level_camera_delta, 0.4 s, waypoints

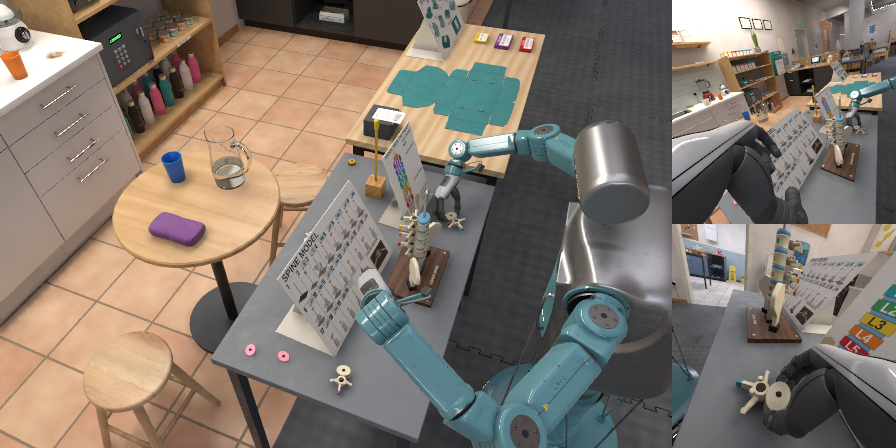R 349 1247 1259, 24 88 -40, -86 0 -51, 38, tips 15 21 124, 23 74 125, 6 73 125. L 78 870 642, 36 88 32, 52 9 -85, 30, tips 16 -16 107, 16 -78 107, 6 -43 74. Base. Camera 1988, -3 71 70, 100 4 0

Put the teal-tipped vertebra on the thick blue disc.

R500470500500500500485t501511498i499492499m500494499 L500499501500501500501t499500501i500500500m500500500 B500500500
